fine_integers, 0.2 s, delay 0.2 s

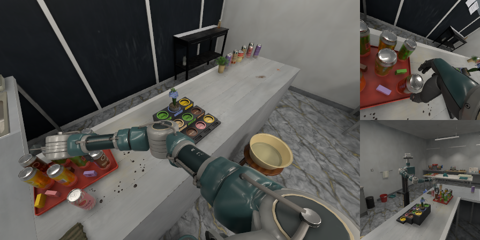R 611 152 156, 0 0 -100, 93 -37 0, 70, tips 15 5 124, 23 89 126, 6 89 125, -10 40 66, -22 39 60. Base. Head -28 46. Camera 126 -38 718, 61 -33 -72, -47 -88 0
61117,15173,15614,25952,17683,22,6973,1500,457,12448,2332,8939,12560,622,8921,12522,-998,4036,6611,-2154,3911,6003,0,0,0,-4883,8031

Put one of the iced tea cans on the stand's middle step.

61115,15171,12231,25901,17794,16,4511,1505,1753,12449,2330,7676,12560,620,7518,12526,-1003,4024,6678,-2125,3981,5966,-24,2,-2,-4906,8034
